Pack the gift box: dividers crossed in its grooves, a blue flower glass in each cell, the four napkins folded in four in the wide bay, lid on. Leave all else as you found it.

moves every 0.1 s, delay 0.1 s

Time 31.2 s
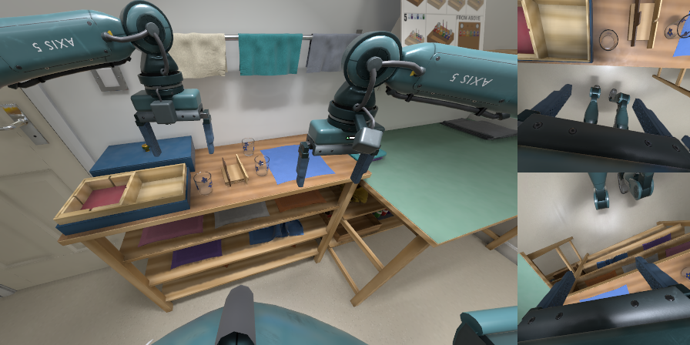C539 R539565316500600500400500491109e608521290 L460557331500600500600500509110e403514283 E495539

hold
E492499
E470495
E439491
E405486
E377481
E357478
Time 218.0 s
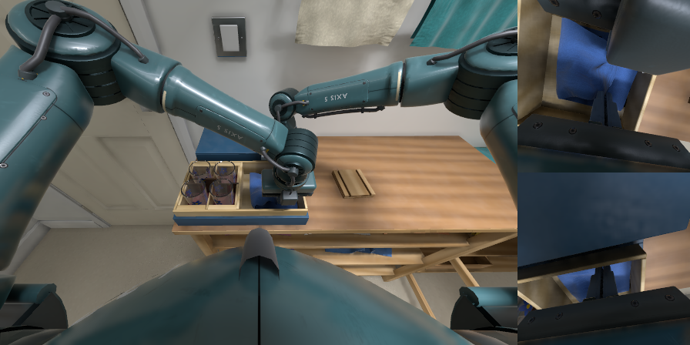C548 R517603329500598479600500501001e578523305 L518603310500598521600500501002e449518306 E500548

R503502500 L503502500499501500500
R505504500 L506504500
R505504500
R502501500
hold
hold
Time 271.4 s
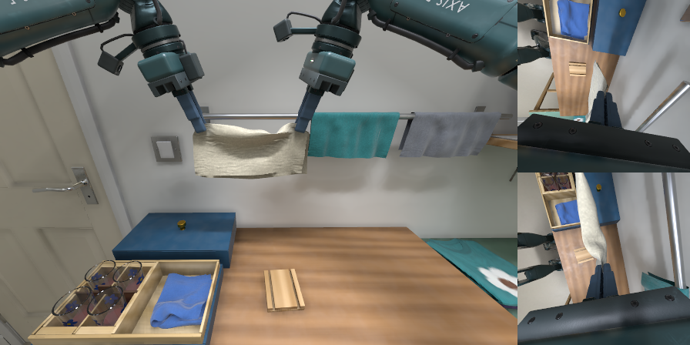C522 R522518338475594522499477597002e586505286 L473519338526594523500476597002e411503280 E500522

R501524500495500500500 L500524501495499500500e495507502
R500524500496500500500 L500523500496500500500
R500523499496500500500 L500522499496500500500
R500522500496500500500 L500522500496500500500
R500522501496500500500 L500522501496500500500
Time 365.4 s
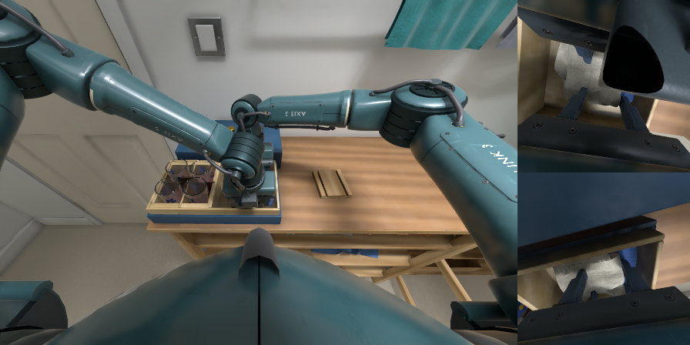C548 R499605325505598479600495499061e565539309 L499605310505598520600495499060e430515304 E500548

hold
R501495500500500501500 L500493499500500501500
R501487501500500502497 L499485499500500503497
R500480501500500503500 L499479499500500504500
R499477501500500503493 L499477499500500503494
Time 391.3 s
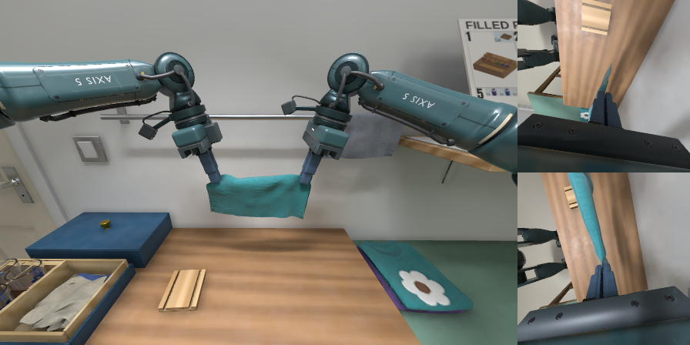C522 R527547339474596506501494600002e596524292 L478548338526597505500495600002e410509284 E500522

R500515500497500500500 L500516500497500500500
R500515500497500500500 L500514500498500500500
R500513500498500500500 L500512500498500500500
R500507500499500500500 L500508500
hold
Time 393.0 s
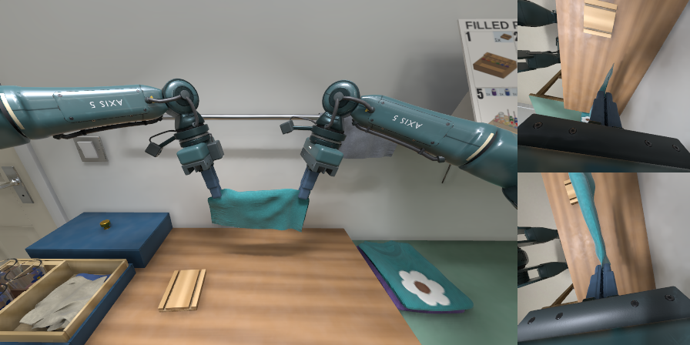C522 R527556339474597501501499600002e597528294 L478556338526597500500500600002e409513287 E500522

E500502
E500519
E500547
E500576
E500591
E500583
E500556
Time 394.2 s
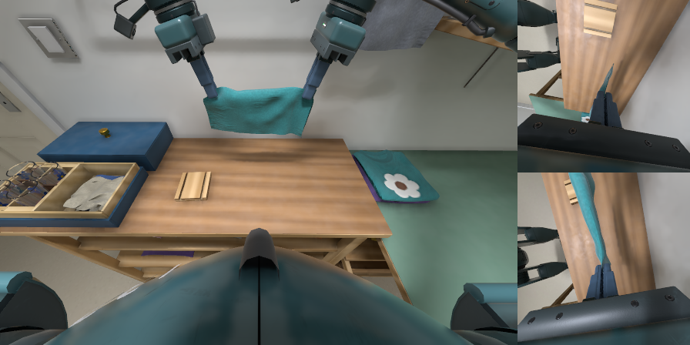C548 R528545340474597501502499600002e597517295 L478545340526597500500500600002e409501289 E500548

hold
R501505500 L500504500
R502509500 L501509500
R502512500 L501512500
R502512500 L501513501e500502501
R502513500 L501514500e500502501
R502514500499499500500 L502514500
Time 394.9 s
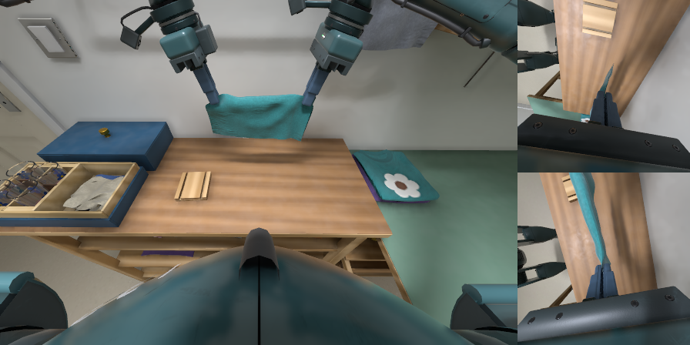C548 R528549340474597501502499600002e599519295 L478549340526597500500500600002e409503289 E500548

R502514500e504505499 L501514501
R502515500e505504498 L501515501
R502516500 L501516500
R502517500 L502516501
R502517500 L502517501
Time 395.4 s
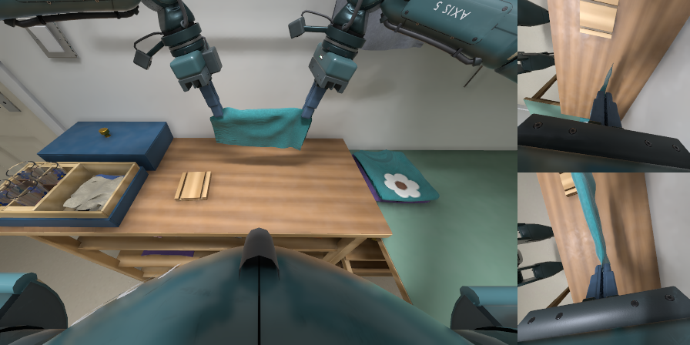C548 R530557340474597500501500600002e601523295 L479557340526597500500500600002e408505290 E500548

R503517500 L502517500
R503517500 L501518500
R503518500 L501518501
R503519500 L502518501
R502518500 L502519500
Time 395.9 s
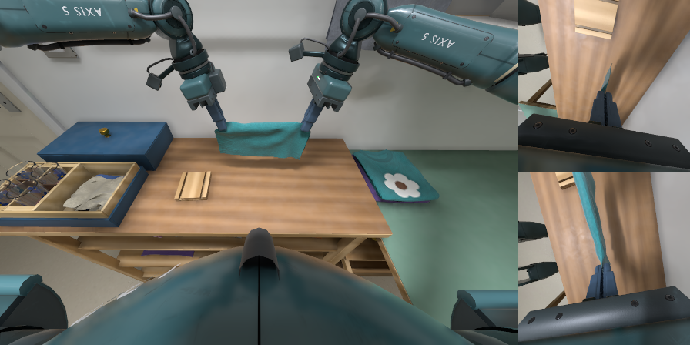C548 R531567340474597500501500600002e603527294 L480567340526597500500500600002e408509292 E500548

R502518499 L502519499500501500500
R502519498 L501519499e500505502
R501519496501500500500 L500519497501500500500e499504501
R501519495502500500500 L501518496502500500500e497504500
R500517494 L500518494502500499500e495504499
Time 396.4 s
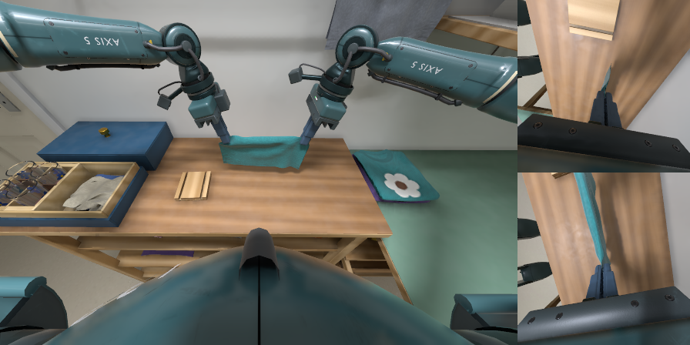C548 R532577340474597501501499600002e605532294 L481577340526597500501500600002e408512294 E500548

R500517492502500501500 L500517492502500500500
R500516490504500500500 L500516490503500500500
R500514488505500500500 L500514488505500500500
R500513486505500500500 L500513486505500500500
R500512485504500500500 L500512486505500500500
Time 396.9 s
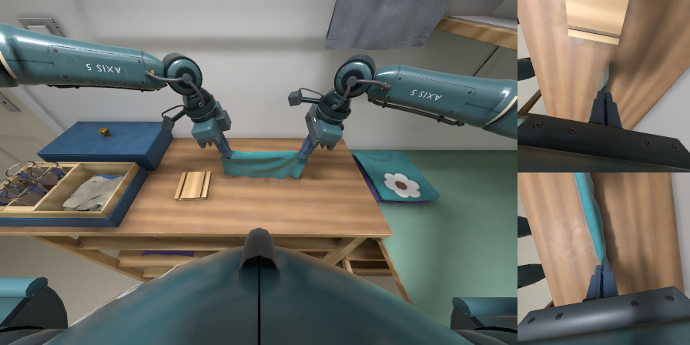C548 R532586335474596507501493600002e609535291 L481586335526596506501494600002e405513293 E500548

R500511486504500500500 L500511486505500500500
R500512486505500500500e507501493 L500511486505500500500
R500512486505500500500 L500512486504500500500
R500511486505500500500 L500512485504500500500
R500511486504500500500 L500511486505500500500
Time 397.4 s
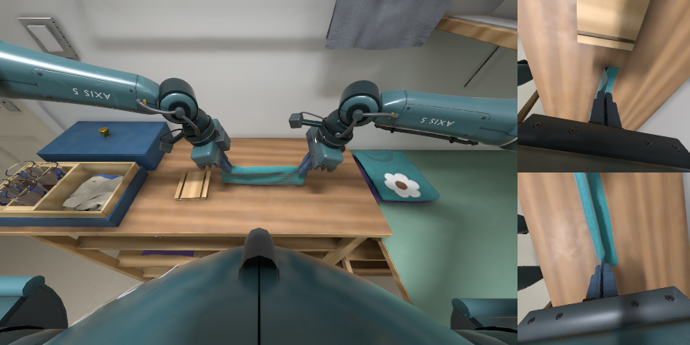C548 R532592327474595516501484599002e614537287 L481592328526595515501484599002e402512291 E500548

R500511486505500500500 L500510487505500500500
R500510487505500500500 L500510487505500500500
R500510487505500500500 L500510487505500500500e494509500
R500510488505500500500 L499510487505500500500e494512501
R500510488505500500500 L499510488505500500500
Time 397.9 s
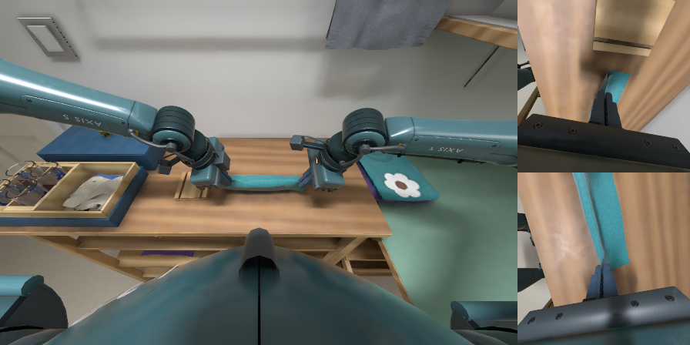C548 R532598320474594524501475597002e617539283 L481598320526594524501475597002e401513290 E500548

R500509488505500500500 L500509488505500500500
R500508488504500500500 L500509488504500500500
R500508489504500500500 L499509489504500501500
R500508489503500500500 L500508490504500501500
R500508489502500500500 L500508490503500500500
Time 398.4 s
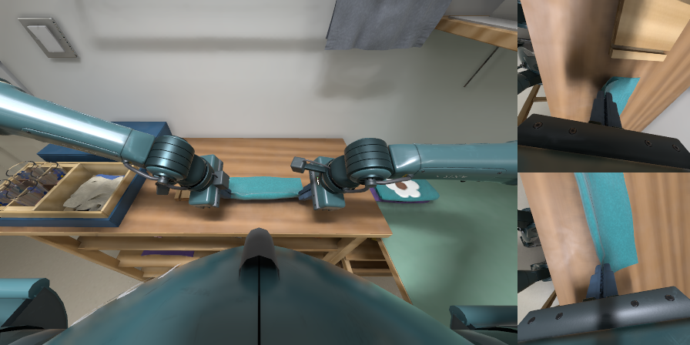C548 R532603314474591532501467594002e619543281 L481603314526591531501467594002e400518291 E500548

R500507490502500500500 L500507489
R500506490502500500500 L500506490502500500500
R500505491502500500500 L500505492
R500503495 L500503495501500500500
hold
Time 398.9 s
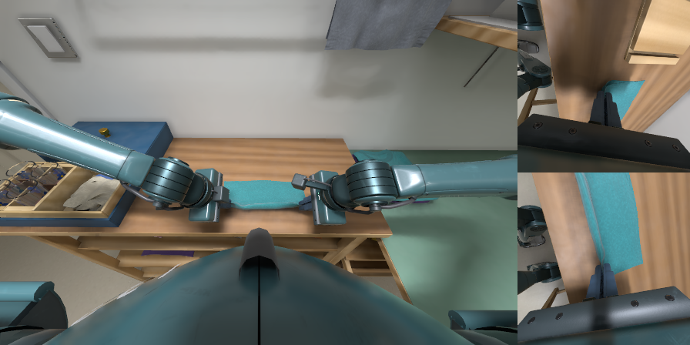C548 R532606308474590536501463593002e620546280 L481606309526590535501463593002e400522292 E500548

hold
L500500500
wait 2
R500499498500500500510 L500499498500500500510e502496500
R500499496500500500519 L500499496500500500519
R501498495 L500498495
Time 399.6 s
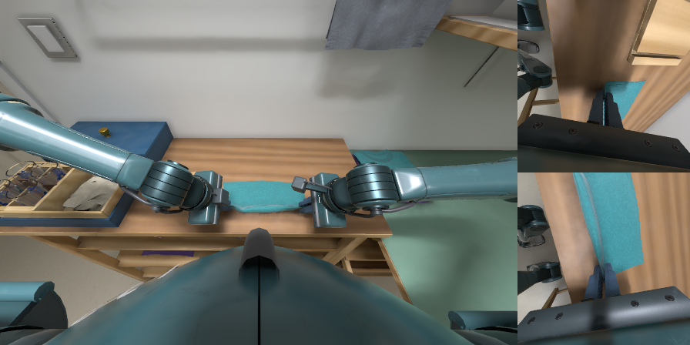C548 R532606307474590536501463593011e620546280 L481606308526590536501463593009e400522292 E500548

R500498495500500500512 L500498494500500500514
R500498494 L500498494
R500499494 L500499494
L500499493
L500499494
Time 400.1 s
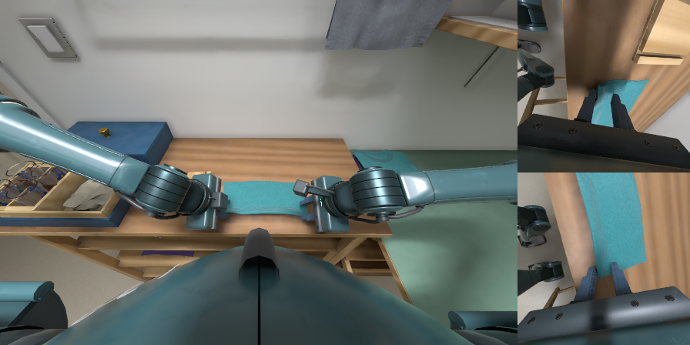C548 R532606305474590536501463593027e620546279 L481605305526590536501463593028e400521292 E500548

L500500497
hold
L500500499
hold
L499500500499500500500
R505498500496500500500 L495498501496500501500
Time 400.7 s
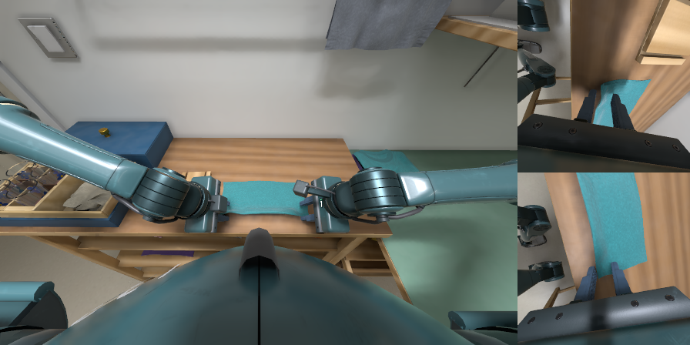C548 R532606305474590536501463593027e620546279 L481605303526590536501463593028e400522292 E500548

R511495500493500499500 L490495501493500500500e486495487
R514493501491500500500 L488491501491500500500e483498484
R514492502490500500500 L489490501490500500500e484497485
R513490505490500500500 L491488502489500500500
R512488507491500500500 L493485503489500500500
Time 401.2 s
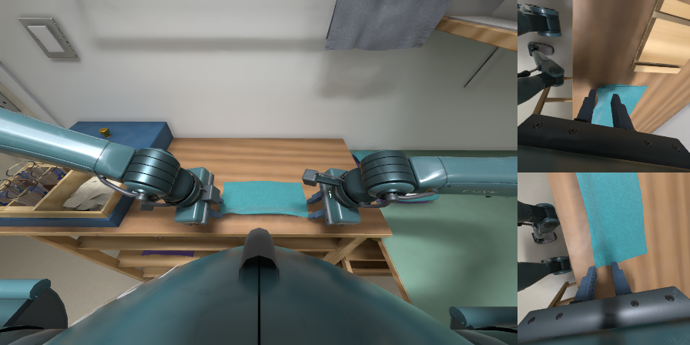C548 R537603305474593525501475597027e624543275 L476602304526594524501475597028e393520286 E500548

R510487508491500500500 L495484503489500500500
R509487509490501500500e499490501 L496485503490501500500e498497496
R507489509491504499500 L498488502494505502500e501496499
R505492508493507498503 L499492501499510503497e505494501
R503495508495511498500 L499495501502513504500
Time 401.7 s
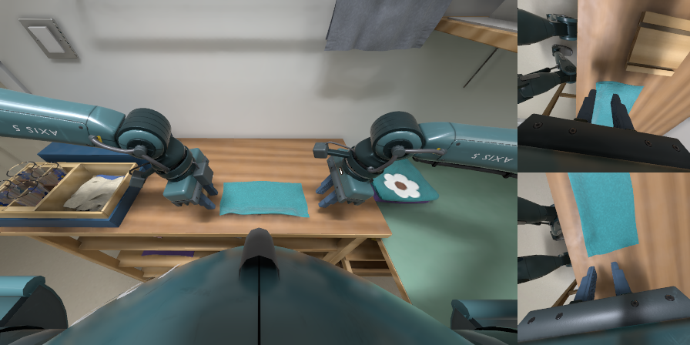C548 R542597309475596509503492600027e625538274 L473595305525596507504492600028e391517282 E500548

R502497508496514497500 L499496502503514504496
R501499507496515497500 L500497501503515504500
R501499507496515497500 L500497500503515504500
R501499508496516497500 L500497500503515504500
R501499507496516496503 L500497501504515504497
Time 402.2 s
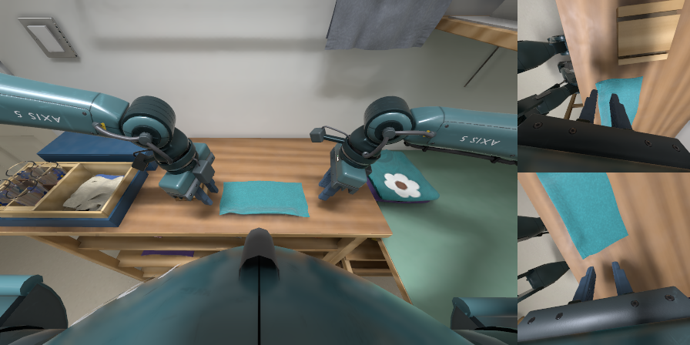C548 R543595313481598505527500596030e622537278 L473592306520598505531489595023e393514284 E500548

R501499507496516496500e491493510 L500497501504515504500
R501500507495516497500 L500497501503515504500
R500499508495516497500 L500497501503515505500
R500499507496516497500 L500497501503515505497e505492502
R501499507496516496500 L500497501503515504500
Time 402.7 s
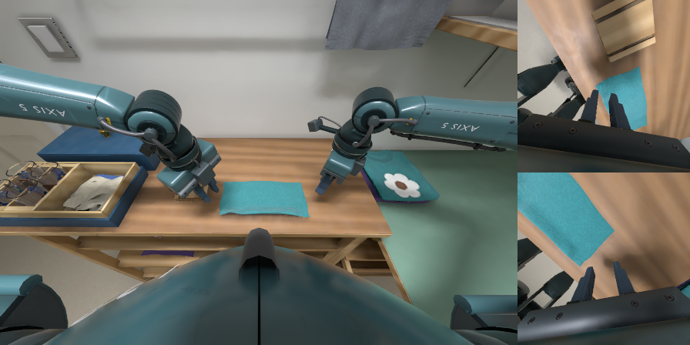C548 R544594317488599501555505584033e617534283 L473591306514599507557487581020e396513285 E500548

R501499507496516496500 L500497501503515504500
R500499507496516497503 L500497501503515504500
R500499507496516497500 L500496501504516504496
R501499507496515497500 L500496501504515504500
R501499507496515497500 L500497501503515504500
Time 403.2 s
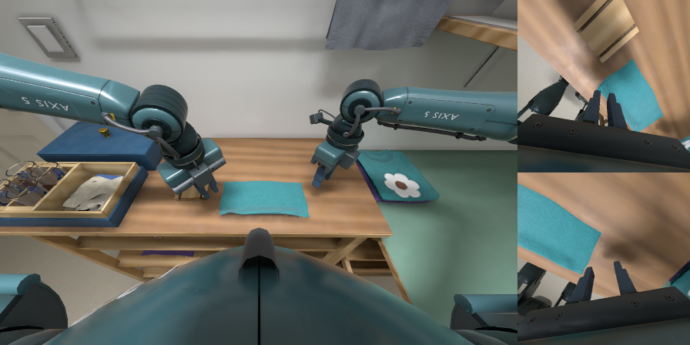C548 R544594321494600496577507563036e613533287 L473589307508599510578487561013e398510286 E500548

R500499507496515497500 L500497501503514504500
R500499506496514497500 L500497501503514504497
R500499506496514497500 L500497501503514504500
R501499506496514497503 L500497501503513504500e505494500
R500499506496513497500 L500497501502512504500
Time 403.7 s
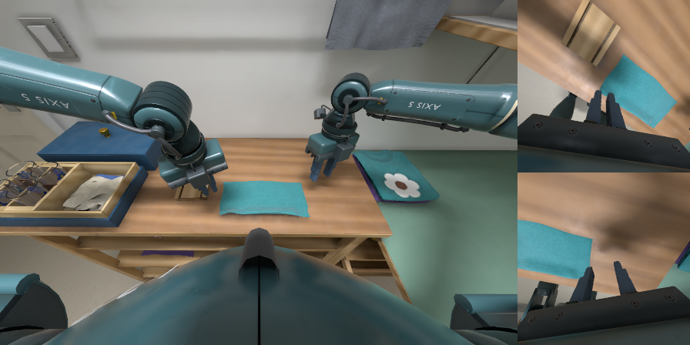C548 R544593324498599490592506539036e609533291 L473587307504599514593491537010e400509287 E500548

R500499505496513497500 L501497501502512503500
R500499505497513497500 L501497502502512503500
R500499505497512498500e494495504 L500498501503512503503
R500499505497511498500 L500498501503511503500
R500498504497510498503 L500498501502510503497
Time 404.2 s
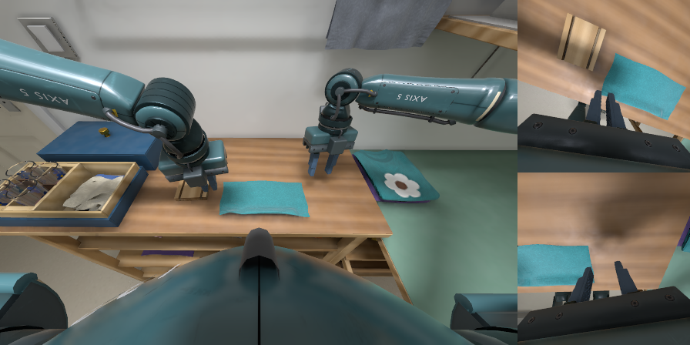C548 R544593327499599483599503515039e606532293 L473586308501598518599496515011e402507287 E500548

R500499504497509498500 L500498501502509503500
R500499504498508498500 L500498501502508502500
R500500502499505499500 L500499500501505501500
L500499500
hold
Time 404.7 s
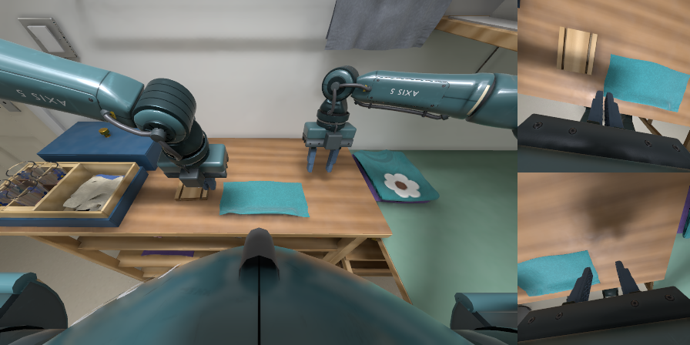C548 R544592329500598479600500500042e604531295 L473585308500598521600500499006e402507287 E500548

hold
hold
R492500500500500499500 L501503500500500500504
R483501500 L502505500500500500508
R477501500 L502507499500500499500
R476501500500500499497 L502507499500500499505
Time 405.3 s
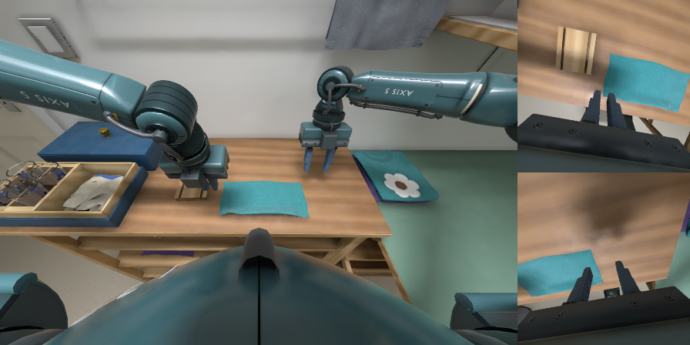C548 R541592329500598479600500500042e601531296 L474586308500598521600500499014e403507288 E500548

R475501500 L502508499500500499500
R473501500 L503508499500500499506
R471501500500501499500 L503509499
R470501500 L503509499500500499506
R469501500500500499500 L503509499e503502503
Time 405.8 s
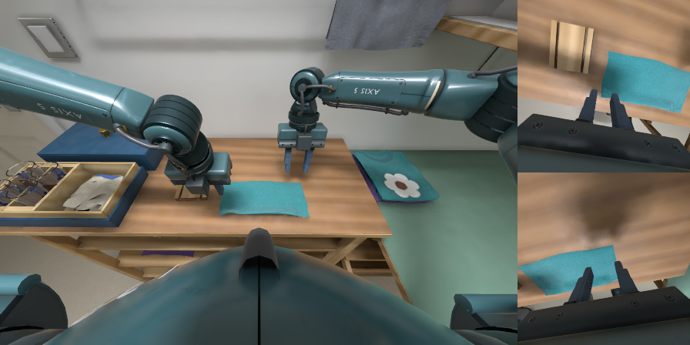C548 R527593329502598479600498499039e590531302 L475590308502598521600498499025e404509290 E500548

R468501500 L503509499500500499506e503502503
R467501500500500499500 L503510499500500499500e503503504
R466501500 L503510499
R467503498500500499500 L502510500500500499500
R468505497 L501510500
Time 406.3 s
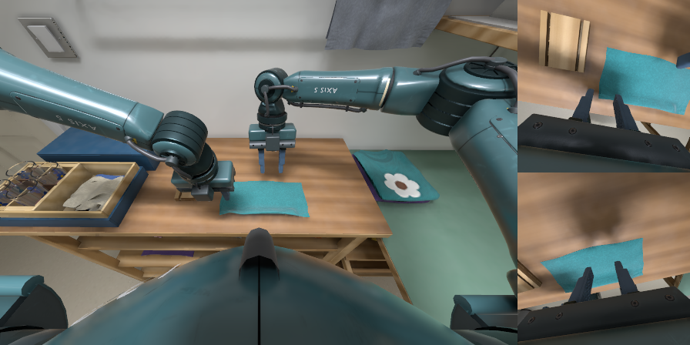C548 R509593329504598479600496499039e574532307 L477595307503598521600497499037e406511292 E500548

R468506496 L501511500
R468506495 L501510499
R469506495 L501509500
R470506495 L501510500
R472506495 L501510500
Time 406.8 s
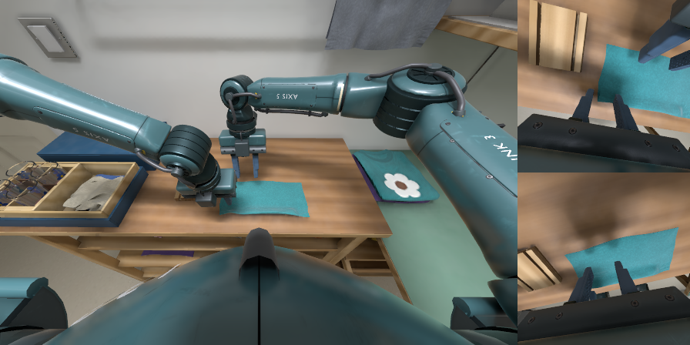C548 R492596327504598479600495499039e558534309 L477600307504598521600496499037e407514294 E500548

R474507495 L501509500
R480512495 L501507500
R485517495 L501507500
R490518496 L501507500
R492516496 L501506500
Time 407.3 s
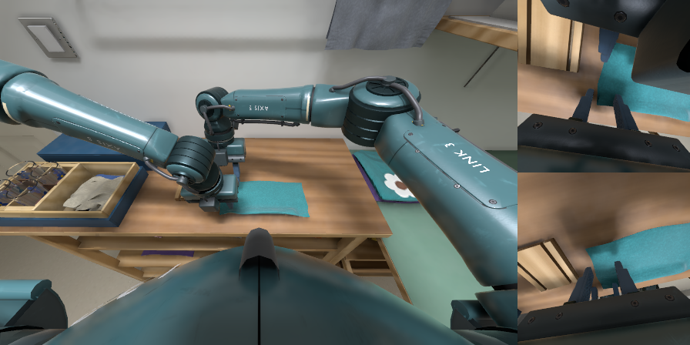C548 R480602324504598479600495499039e547538308 L478605307504598521600496499037e408517296 E500548

R496510498 L500504500
hold
hold
R500500500
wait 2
R500502500 L500501500
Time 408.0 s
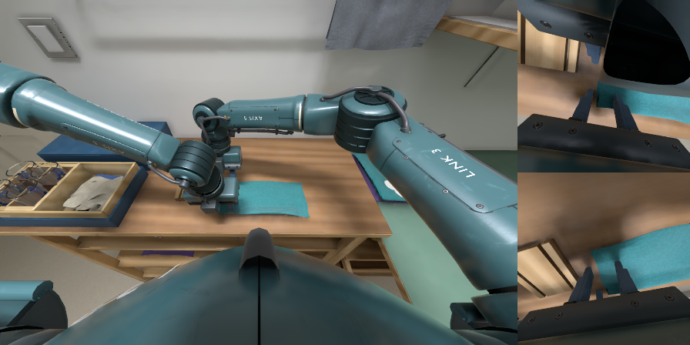C548 R478606323504598479600496499039e544540308 L478607307504598521600496499037e409518297 E500548

R500503499 L500503499
R500504499 L500504498
R500504499501500500500 L500504498
hold
hold
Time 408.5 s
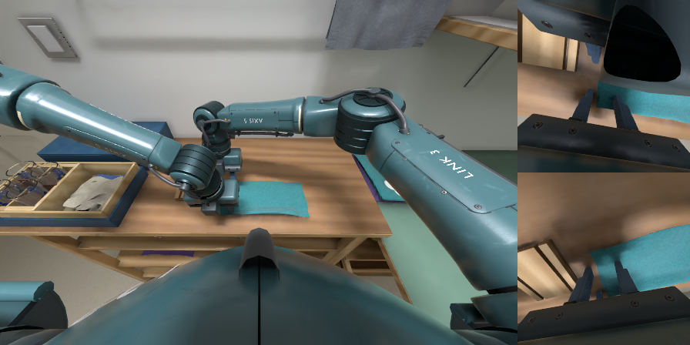C548 R478608323504598480600495499039e544541308 L478608307504598521600496499037e409519297 E500548

hold
R499501500
R500502500 L500501501
R500503499 L500502501
R500503499 L500503500
R500504499 L500502500
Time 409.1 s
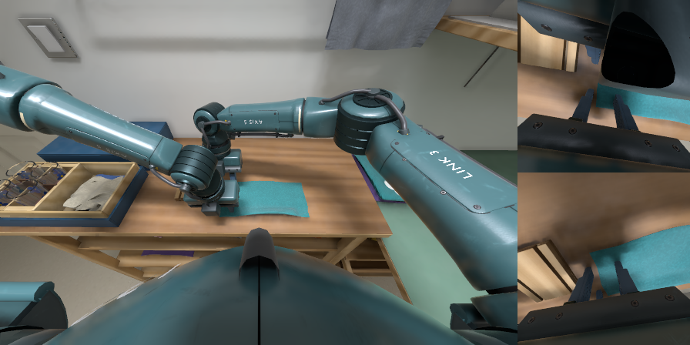C548 R478609323504598480600496499039e544541308 L478609307504598521600496499037e409519298 E500548

L500503500
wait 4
R500504499499500499495 L500502500499500499497
R501503499 L501502500
R503503499499500499492 L502502500500499499494
L504502500
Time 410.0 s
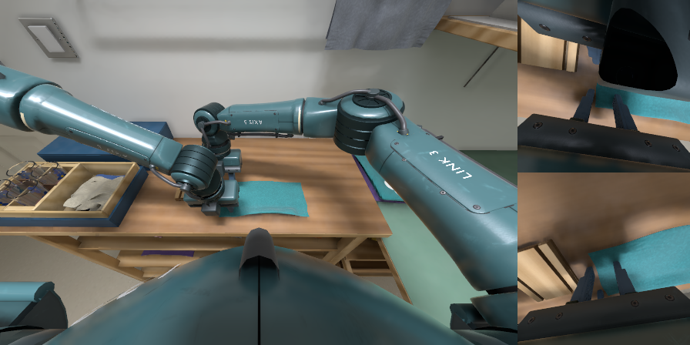C548 R478609323504598480600496499034e545541308 L478609307504598521600496499034e409519298 E500548

R504503499500500498495 L504502500500500499495
R504504499 L504502500
R503503500500500499496 L503503500499500498496
R504503500499500498500
R504504500499500498496 L503502501500500498494
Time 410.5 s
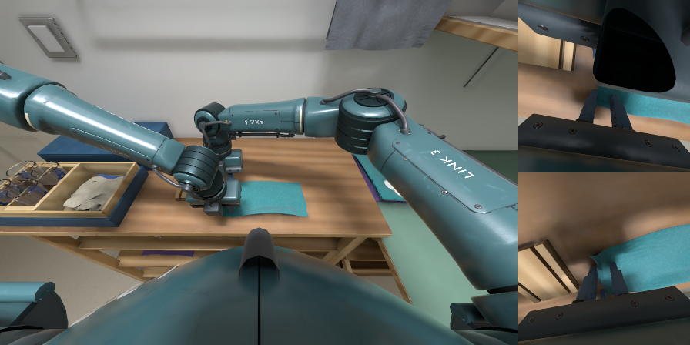C548 R479609323505598480600495499022e545541308 L479609307505598521600495500024e410520298 E500548

R504504500 L504502500
R505504500500500498495 L504502500500500498496
R506503500500500497500 L504502500500500497500
R505503500500500497496 L503502501500500497495
R505504500500500496500 L504503501500500497500
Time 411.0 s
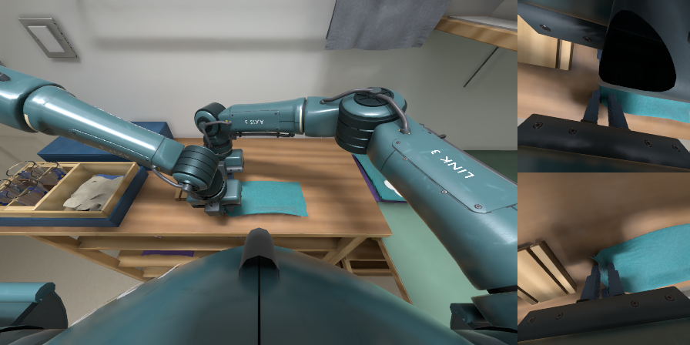C548 R480609323507598480600493499014e545541308 L480609307507597521600493500016e409520298 E500548

R504504500500500497497 L505502501500500497497
R505503500 L505502500
R506504500499500498497 L504502501500501498497
R505504500 L504502501
R503503500 L502502500499500499495
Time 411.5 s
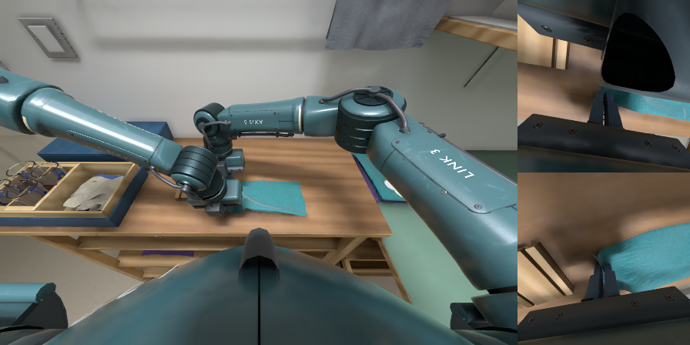C548 R481609323510597480599490499005e544540308 L481609307511597521599489499003e408521298 E500548

R503503500 L502502500
L501503500
R502504500500500500490 L501503500500500500500
hold
hold
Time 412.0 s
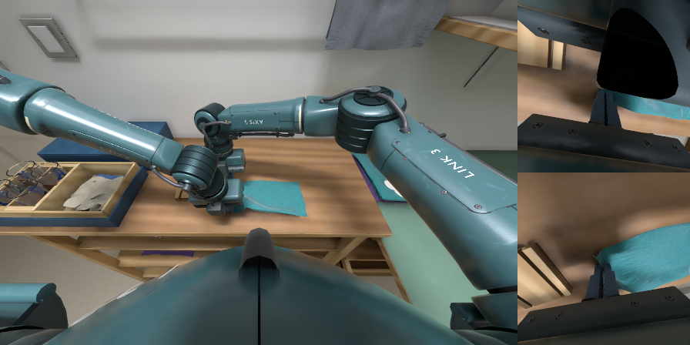C548 R482609323511597479599489499004e545540308 L482609307511597521599488499002e409521298 E500548

hold
L500502500
hold
R501503500 L500503500
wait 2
R502501501500500502500 L500500500500500504500
R502498501500500506500 L500497500500500507500
R502494500500501508500 L501494500500500508500
R502491500500501507500 L502491500500500507500
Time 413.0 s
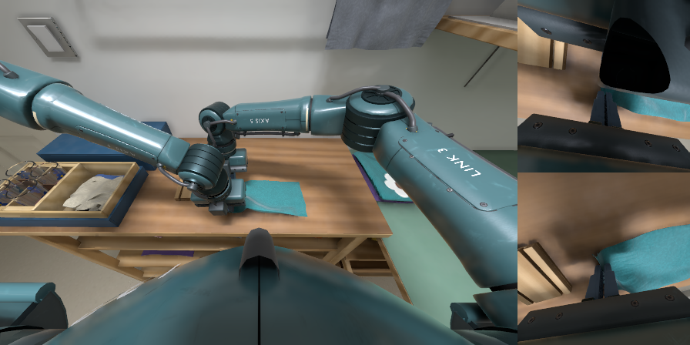C548 R482608323505598480600495499004e548540308 L482608307505598521600495499002e412520299 E500548

R502490500 L503490500500500505500
R504490500 L503491500
R504490500499499500500 L504490500
R504490500 L504490500
R505490500500500500500 L505490500
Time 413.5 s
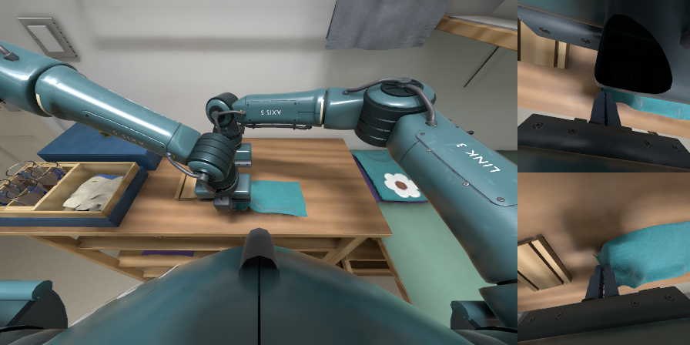C548 R484603323500598479600499499004e553538309 L484603307500598521600501499002e417516300 E500548

R505490500 L505491500
R505491500 L504491500
R504492500 L504492500
R504493500 L504493500
R504494500 L504494500
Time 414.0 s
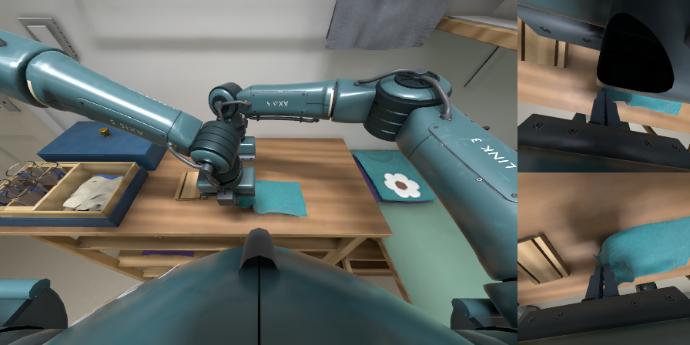C548 R486598323500598479600499499004e556535309 L486598307500598521600501499002e418513299 E500548

hold
L501499500
L500500500
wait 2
R504495500 L504495500
R508489500 L509489500
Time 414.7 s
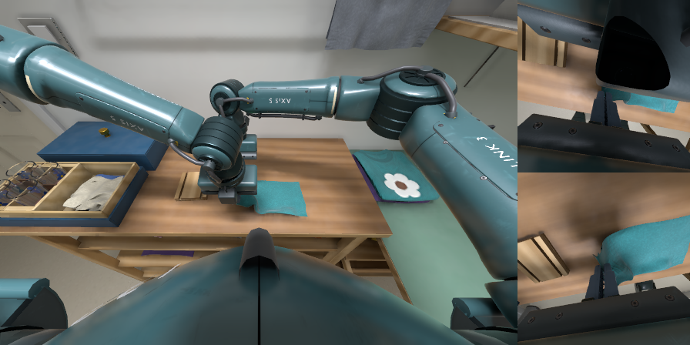C548 R487596323500598479600499499004e557534309 L487596307500598521600501499002e418512299 E500548

R512485501 L512486500
R513485501 L512485500
R513484500 L513484500e510490499
R514483500 L514483499500500499500e510489498
R515481500 L515481499
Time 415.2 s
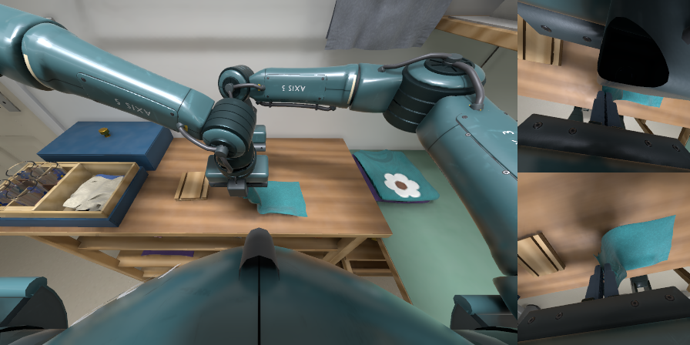C548 R493589323500598479600499499004e563530309 L493589307500598521600501499002e423509299 E500548

R516480500 L516480500
R517480500 L517480500
R518480501 L517480500
R518480500 L517480500
R518479500 L518479500
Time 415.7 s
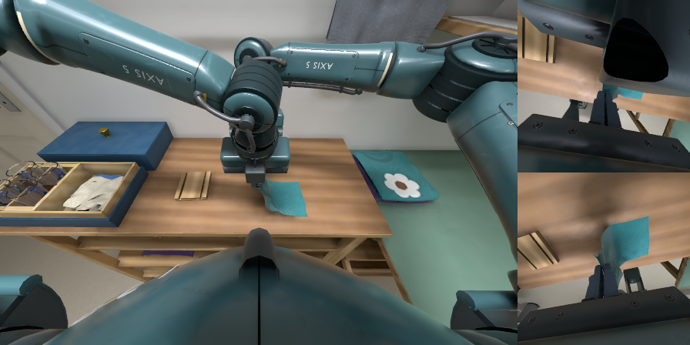C548 R502579323500598479600500499004e571525307 L502579307500598521600500499002e429504298 E500548

R518479500 L519479500
R518479500 L518479500
R518479500 L518479500
R518479500 L518479500
R518479500 L518479500e516490495
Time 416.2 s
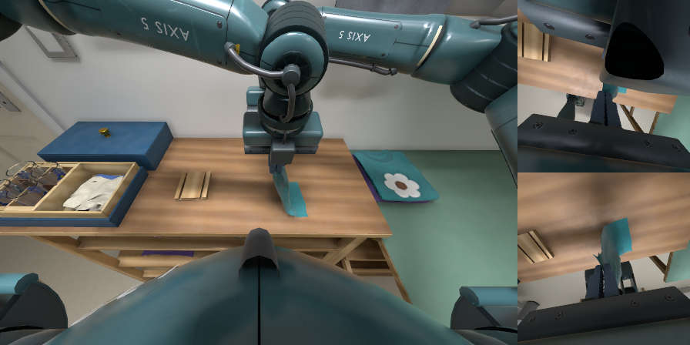C548 R511567323500598479600500499004e580520304 L511567307500598521600500499002e437500297 E500548

R517479500 L517479500
R516479500 L516480500
R515480500 L515480500
R514481500e509486491 L514480500
R513482500e508482489 L514481500
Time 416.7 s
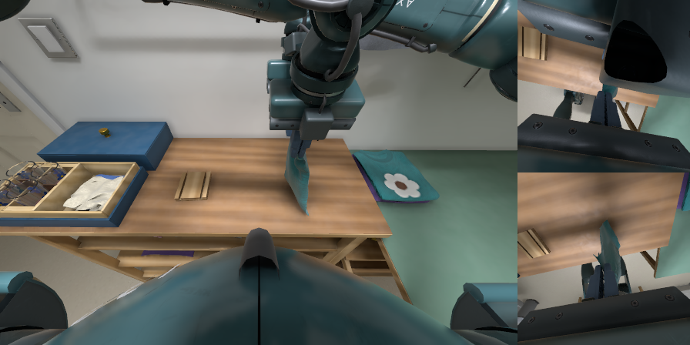C548 R520556323500598479600500499004e586516300 L520556307500598521600500499002e445496295 E500548

R513482500e507485490 L512483500
R512483500e507486490 L512485500
R511485501e506485490 L511486500
R509487500e505489492 L509487500
R505493500 L505492500
